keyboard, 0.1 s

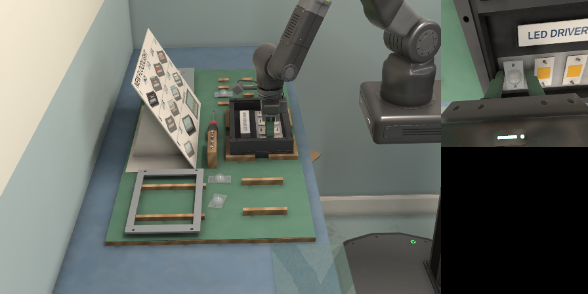R 110 880 1635, 0 100 0, 1 0 100, 40. Base. Camera 932, -1 49 87, 100 3 0

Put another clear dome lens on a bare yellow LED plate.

> a1 r10
